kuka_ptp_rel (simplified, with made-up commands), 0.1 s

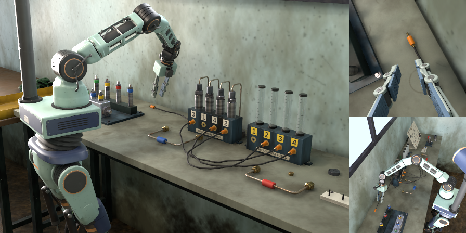R joints 4 61 41 73 -16 47 -63, 609 304 104, -1 41 -91, 100 0 -1, 32. Torso joints 431. Base. Camera -617 -1612 700, 54 78 -30, 82 -57 1

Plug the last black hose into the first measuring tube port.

PTP_REL {A1 -2.55, A2 3.42, A3 0.50, A4 -5.95, A5 -0.62, A6 3.01, A7 -3.09}
